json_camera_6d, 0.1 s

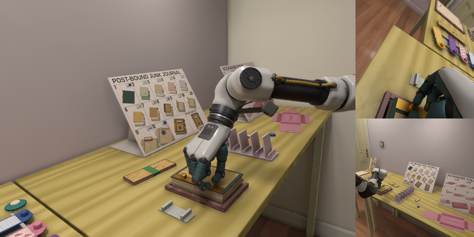R 70 149 528, 6 97 25, -74 21 -63, 2, tips 17 34 106, 18 58 108, 6 44 68, -10 40 60, -21 40 55. Base. Camera 1092, -5 -97 -25
{"arm": {"position": [0.070, 0.149, 0.528], "rotation": [0.665, 0.149, -0.732, -0.745, 0.212, -0.633], "gripper": 0.002, "thumb": [0.017, 0.034, 0.106], "index": [0.018, 0.058, 0.108], "middle": [0.006, 0.044, 0.068], "ring": [-0.010, 0.040, 0.060], "little": [-0.021, 0.040, 0.055]}, "base": [0.000, 0.000, 0.000]}

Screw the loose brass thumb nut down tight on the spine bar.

{"arm": {"position": [0.070, 0.149, 0.527], "rotation": [0.279, 0.223, -0.934, -0.959, 0.118, -0.258], "gripper": 0.000, "thumb": [0.018, 0.039, 0.103], "index": [0.020, 0.050, 0.104], "middle": [0.006, 0.044, 0.065], "ring": [-0.010, 0.041, 0.057], "little": [-0.021, 0.040, 0.053]}, "base": [0.000, 0.000, 0.000]}
